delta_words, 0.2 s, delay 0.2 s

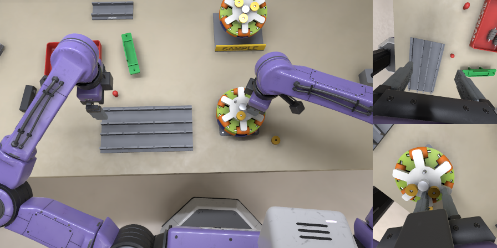R 196 867 313, 0 100 0, 45 0 89, 32. L -216 786 306, 0 100 0, -3 0 100, 94. Base. Camera 963, 0 96 29, 100 0 0

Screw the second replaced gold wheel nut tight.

R right 1 up 1 away 4 ccw 21 open 8 L right 0 B500500500
